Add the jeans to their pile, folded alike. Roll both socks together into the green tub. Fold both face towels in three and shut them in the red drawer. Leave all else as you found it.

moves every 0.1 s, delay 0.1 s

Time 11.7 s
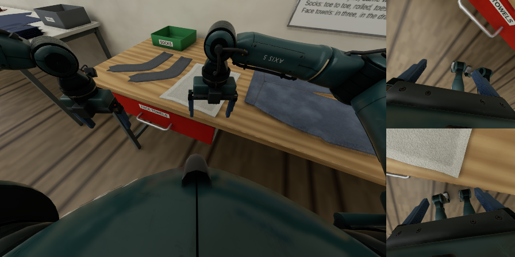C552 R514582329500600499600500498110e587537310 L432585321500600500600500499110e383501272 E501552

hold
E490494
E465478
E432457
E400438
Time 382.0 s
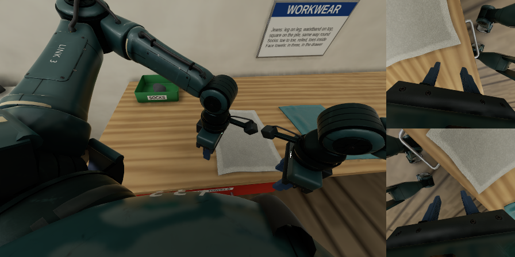C547 R557592292503600507544493590048e621532252 L511591314503600506456507411049e443513336 E526548

E397529
E421522
hold
hold
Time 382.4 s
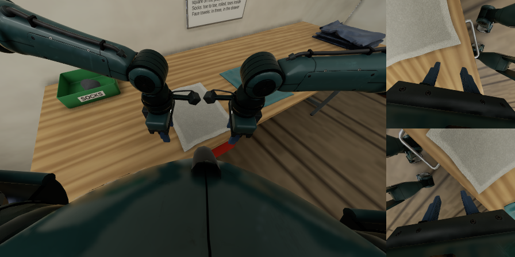C554 R528590311500600507504493600048e603530300 L478590313500600507495507400049e407511306 E502554

hold
hold
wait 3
B500499501
B501496505
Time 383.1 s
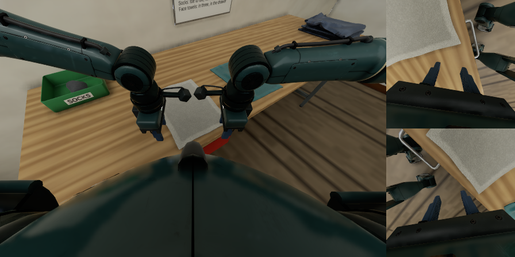C555 R525590313500600507500493600048e601530304 L475589312500600507499507400049e404511302 E500555

B502492510
B503487516
B504483522
B505479528
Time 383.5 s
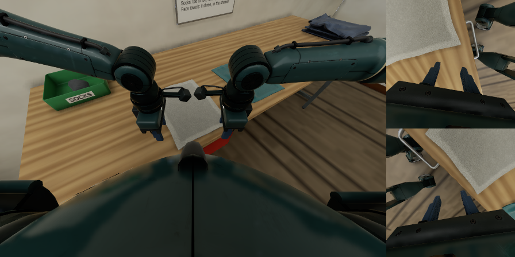C555 R525590312500600507500493600048e601530304 L475589312500600507499507400049e404511302 E500555

B507475532
B508471536
B508469540
B509467543
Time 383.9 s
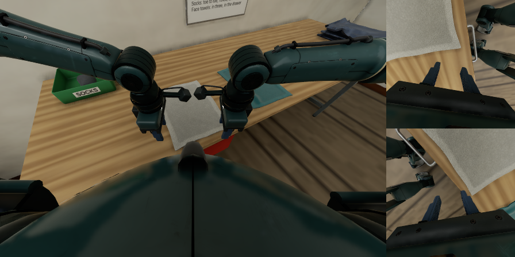C555 R525590312500600507500493600048e601530306 L475589312500600507499507400049e405511301 E500555

B509465545
B510463547
B510462548
B511462549
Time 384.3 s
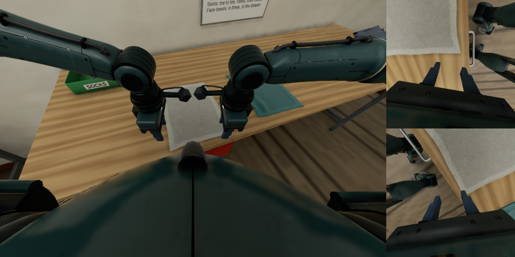C555 R525590313500600507500493600048e600530304 L475589312500600507499507400049e404511302 E500555

R500500500 B510463548
B510464547
B509464546
B509467543
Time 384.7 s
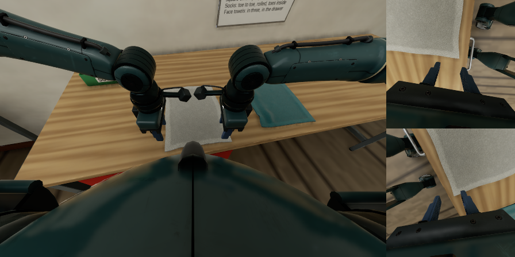C555 R525590312500600507500493600048e601530304 L475589312500600507499507400049e404511302 E500555

B508470539
B507473535
B506475531
B505479526
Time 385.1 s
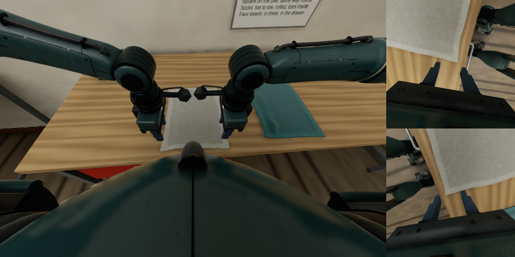C555 R525590312500600507500493600048e601530304 L475589312500600507499507400049e404511302 E500555

B504483521
B503488516
B502493510
hold
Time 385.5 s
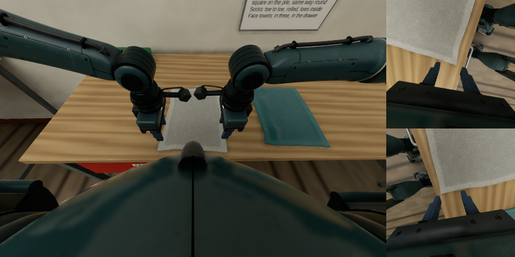C555 R525590312500600507500493600048e600530304 L475589312500600507499507400049e404511302 E500555

hold
hold
R499514496500501500500 L501514499500501500500
R498527493499502500500 L502527498499502500500
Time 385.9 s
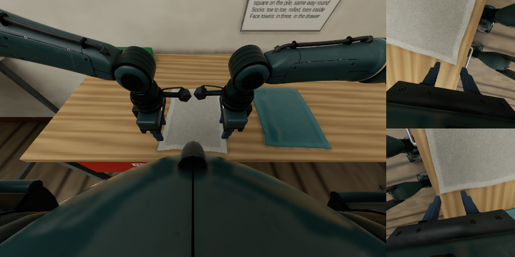C555 R525590312500600507500493600048e601530304 L475589312500600507499507400049e404511302 E500555

R497534492499502500500 L501534497499502500500
R496533492499503500500 L501533498499502500500
R497533491 L502533497499503500500
R497531492499502500500 L502531498e509515509
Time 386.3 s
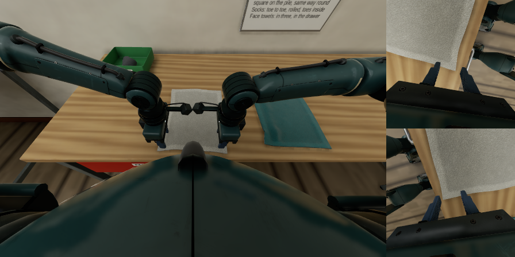C555 R524602309500600506504494600048e599537306 L476602311500600505497505400049e407518306 E500555

R499523495 L501523498
R500514498 L500514499
R500510500 L500510500
R500509500 L500508500
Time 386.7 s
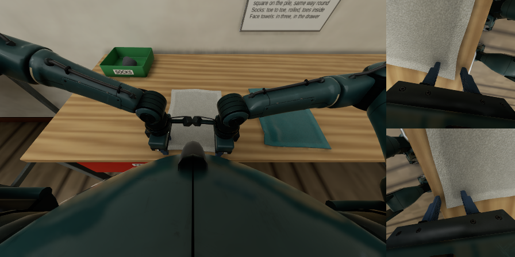C555 R523613307500600505505495600048e597544307 L476613311500600505495505400049e409525309 E500555

R500505500 L500505500
L500502500500501500500
hold
hold
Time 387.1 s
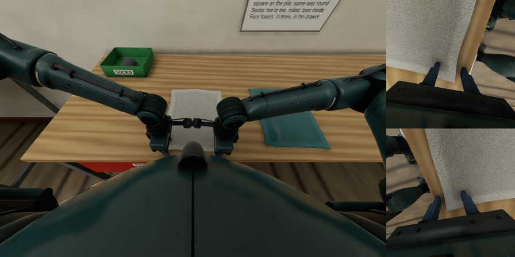C555 R523615307500600505505495600048e597544307 L476615311500600506494506400049e410525309 E500555

R500502503501500500489 L500503503501500500488
R500502506502500500477 L500503505502500500476
R500502508503501500500 L500503508503500500500
R501502509503501500490 L500503510503500500471
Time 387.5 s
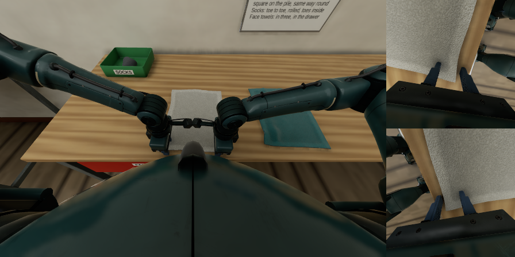C555 R523615308500600506505494600037e597544307 L476615312500600507494507400042e410525310 E500555

R501502508503500499490 L500503509503500500500
R501502508504500499490 L500503508503500500490
R501502510504500500490 L500503507503500500493
R501502509503500500491 L500503507503500500494
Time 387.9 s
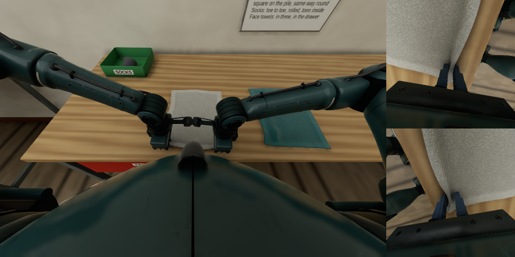C555 R523615310501599511505489599018e597544307 L476615315500599511494511401013e410525310 E500555

R501502507502500500492 L500503504
R501502503501500500495
hold
hold
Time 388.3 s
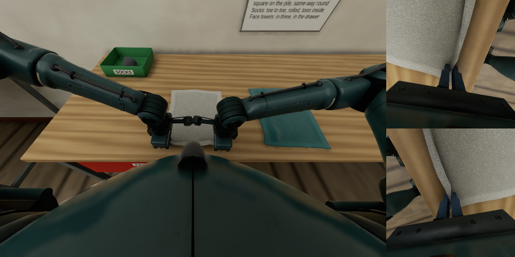C555 R523615313500599514505486599006e597544307 L476614316500599514494514401008e410525310 E500555

hold
R500495497497501500500 L500495499497500500500
R499487492494501500500e500490501 L500488494494500500500
R499484487493500500490 L500485488494500500500
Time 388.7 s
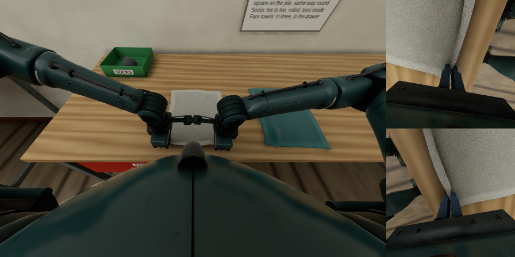C555 R523613312500599511506489599005e597543307 L476613315500599511494511401006e410524309 E500555

R498485482493500500500 L499485482494500501500
R498486480494500500500 L499485480494500501500e498489497
R498487479494500501500 L499486480494500500490e498490496
R498486481493500501500 L499486481493500500500
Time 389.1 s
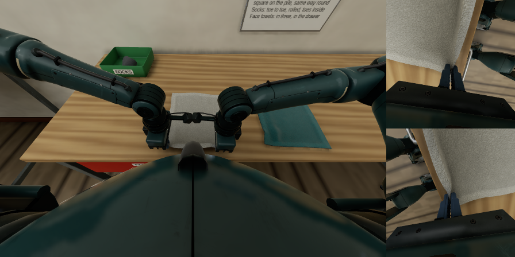C555 R523606304500600503506497600004e597540307 L476606308500600502494502400006e408521308 E500555

R499486485493500500500 L499486484493500501500
R499490492 L500491491
R500497497 L500497497
R500500499499500500500 L500500500499500500500
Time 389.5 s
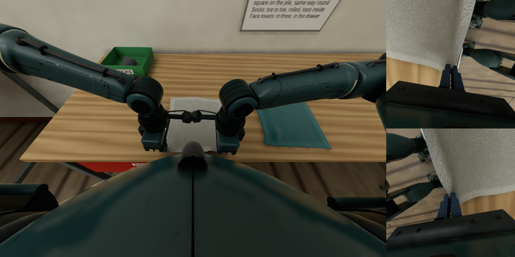C555 R522601299500600495506505600004e597538307 L476601302499600495494495400005e407518306 E500555

hold
hold
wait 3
R499501500
hold
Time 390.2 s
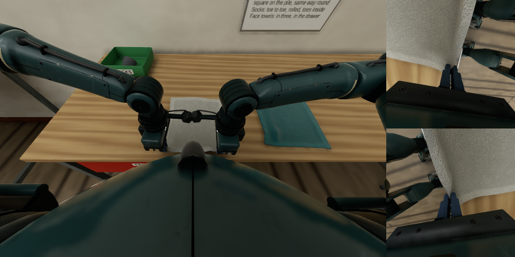C555 R522601299500600495506505600004e597538307 L476601303499600495494495400005e407518306 E500555

hold
hold
R501493515498500500500 L501493514498500500500
R502487529495500500500 L502487529496500500500
R503488538493500501500 L502489539493500500500
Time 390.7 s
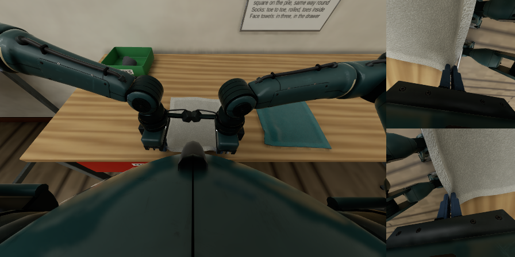C555 R522601301500600494506506600004e597537307 L476600305499600494494494400005e407518306 E500555

R503494539492500501500 L502495539491500500500
R503501533492500500500 L502501533491500501500
R502507526492500500500 L502506526493500501500e514508509
R501509522493500501500 L502509522494500500500e513508508
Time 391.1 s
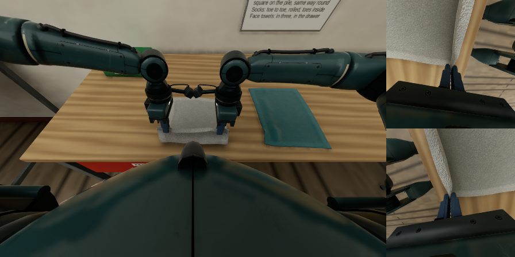C555 R523598316499598483506517598004e597537307 L477598320499598482494482402005e409521308 E500555

R501511522493500501500 L501511522493500500500
R502517525489500500500 L501518525489500501500
R503524526486500500500 L501523527486500501500
R503523521489500501500 L501522521489500501500
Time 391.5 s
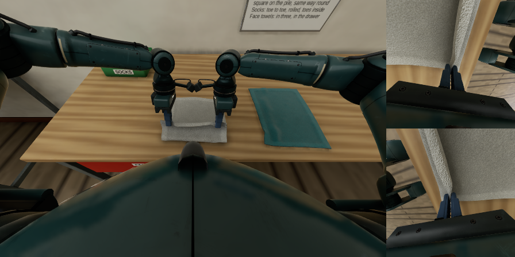C555 R524603327498595470505530595004e592542310 L477603330498595470494470405005e416527313 E500555

R502516512494500500500e488508504 L500516513494500500500
R501507505e494502502 L499508505
Re498499501 L499503502
hold
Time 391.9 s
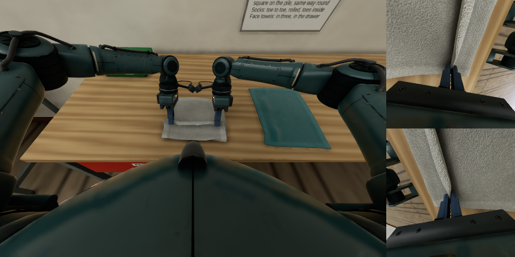C555 R524610333498591459505541591004e586546312 L478610336498591459494459409005e423535315 E500555

R500500500
hold
R503501502 L502500501
R505502503501500500510 L505501503501500500511
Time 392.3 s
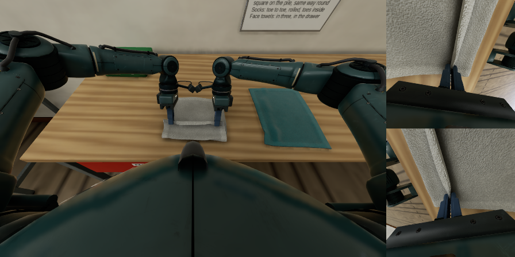C555 R524610333498592460505540591004e586546312 L477610337498592460494460409005e423535315 E500555

R504501506506500500500 L504501506506500500500
R502500508512500500519 L502500508512500499523
R500498509516500499500 L500499509516500499500e489486496
R500498510517500499516 L500499510517500499515e491483496
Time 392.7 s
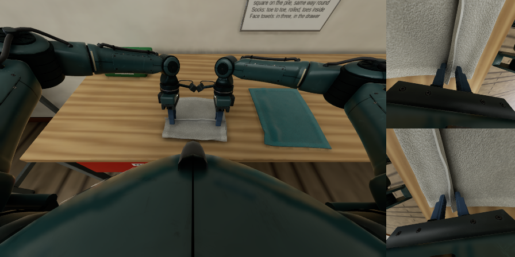C555 R526611336498596471505529596027e589545311 L479610339498596471494471405029e423533315 E500555

R501500513515500499500 L501500513515500499500e494488497
R502502515512500499509 L501502515512500499509
R501502516511500499500 L501503516511500499500
R501502517511500500500 L501502517511499499500
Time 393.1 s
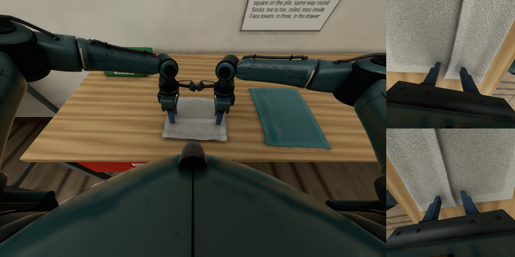C555 R526611341500600491506509599047e591542310 L479611345500600491494491401048e420529314 E500555

R501501519508500500500 L501501519508500500500
R502501523504500500500 L501501523505500500500
R501502525503500500500e490498505 L502502525503500500500
R501500524502500500503 L502500525502500500503
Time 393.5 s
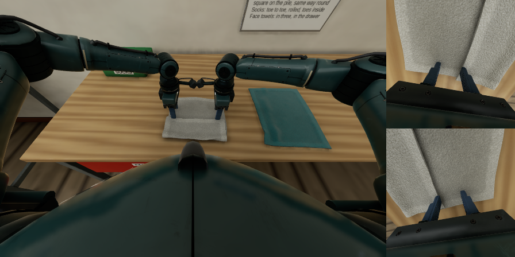C555 R527611350500600501506499600047e591542310 L480611354500600502494502400048e421529314 E500555

R501492521 L502493521500500500500
R501485517499500500500 L501485517499500500500e510494502
R501481516498500500500 L501481516498500500500
R501480516497500500500 L501480517498500500500
